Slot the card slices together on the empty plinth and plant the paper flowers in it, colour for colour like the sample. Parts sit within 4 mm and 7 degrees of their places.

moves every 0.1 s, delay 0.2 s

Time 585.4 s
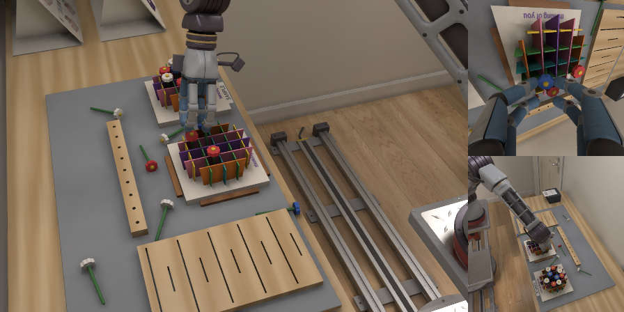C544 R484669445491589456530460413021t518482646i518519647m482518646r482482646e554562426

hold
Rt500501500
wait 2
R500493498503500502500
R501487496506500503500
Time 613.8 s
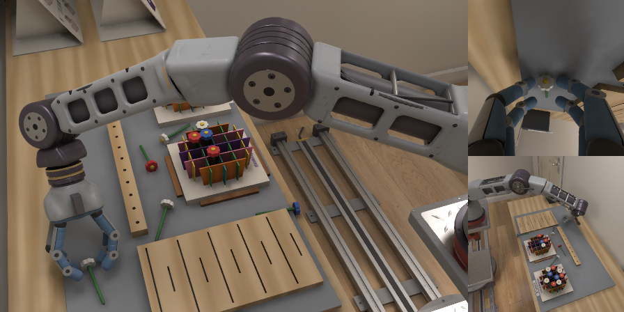C544 R442688373518584448586512550032t519476647i518524646m482524647r482476647e518600393

Rt500505500i500489500
Rt500504500i500495500m500495500r500505500
Rt500499499i500500499m500495500r500505500
Rt500503499i500497498m500499499r500501499
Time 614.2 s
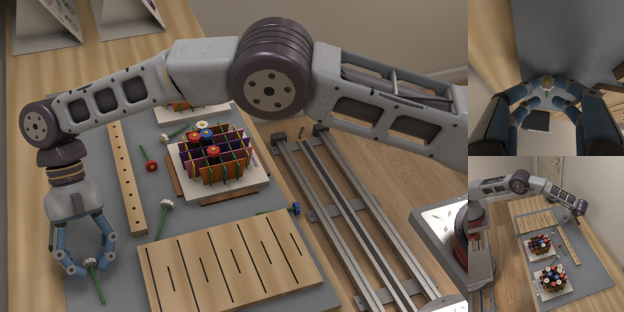C544 R442687373518584449586512550022t519483647i518521647m482517647r482483647e518600393

hold
hold
Rm500501500r500499500
hold
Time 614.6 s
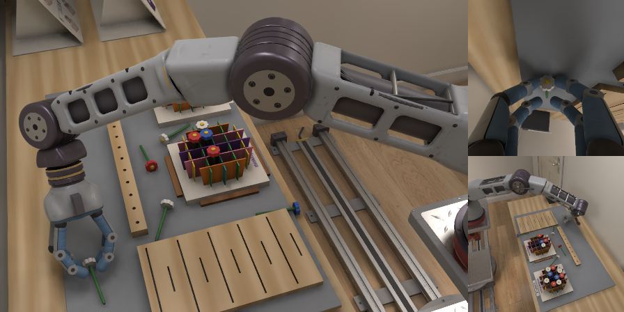C544 R442688373518584449586512550021t519484647i518521646m482514646r482485646e518600393

hold
R499492500i500496500
R500483500
R501474502
R505473505500499502500
R515474515498493512500
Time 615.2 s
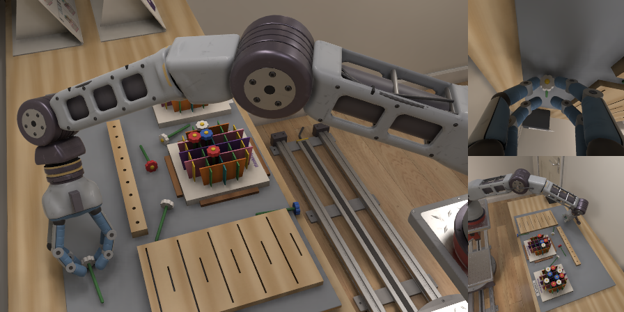C544 R442685372518584448586512550020t519484647i518521647m482515646r482485646e518599393

R526477524495487522500
R535480534496482529500
R540482538499481532500
R544481541503480533500
